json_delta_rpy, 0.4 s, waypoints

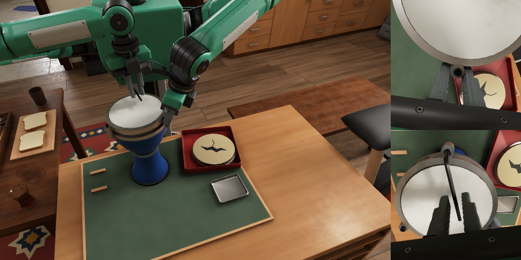R 446 -27 319, 4 1 -100, -25 97 0, 17. L 530 49 270, -17 -30 -94, -88 47 1, 18. Base. Camera 1113 7 753, -72 14 -68, 23 97 -4

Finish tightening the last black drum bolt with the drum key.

{"right": {"position": {"x": 15.9, "y": 4.7, "z": 0.0}, "rotation": {"roll": -0.4, "pitch": 2.5, "yaw": 0.3}}, "left": {"position": {"x": 0.6, "y": -0.2, "z": 0.3}, "rotation": {"roll": -0.1, "pitch": -0.2, "yaw": 0.0}, "grip": 0.00}, "base": {"forward": 0.1, "left": 0.0, "turn_left": 0.0}}
